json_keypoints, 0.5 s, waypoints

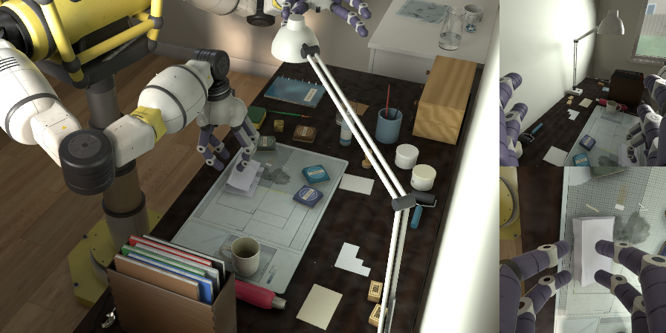R 536 58 823, 15 6 -99, 92 37 16, 42, tips 29 -34 235, 29 34 235, -29 34 235, -29 -34 235. L 663 350 1210, 61 -79 -7, -79 -61 3, 202, tips 29 117 235, 29 -117 234, -29 -117 234, -29 117 234. Camera 1443 -1003 1953, -48 60 -64, 79 61 -1
{"right": {"points": [518.2, 51.0, 941.0, 507.5, 46.8, 817.6, 564.2, 69.7, 827.5], "thumb": [29.4, -33.7, 234.7], "index": [29.5, 33.8, 234.7], "middle": [-29.5, 33.8, 234.6], "ring": [-29.5, -33.8, 234.6]}, "left": {"points": [590.0, 444.4, 1218.4, 575.8, 281.8, 1212.8, 750.7, 417.8, 1207.1], "thumb": [29.5, 116.9, 234.5], "index": [29.5, -116.9, 234.5], "middle": [-29.5, -116.9, 234.5], "ring": [-29.5, 116.9, 234.5]}}

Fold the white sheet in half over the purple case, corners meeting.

{"right": {"points": [524.3, 53.1, 945.9, 512.4, 48.6, 822.5, 570.0, 71.7, 832.1], "thumb": [29.4, -33.6, 234.7], "index": [29.5, 33.8, 234.6], "ring": [-29.5, -33.8, 234.5]}, "left": {"points": [590.0, 444.2, 1218.4, 575.7, 281.6, 1212.9, 750.8, 417.4, 1207.2]}}
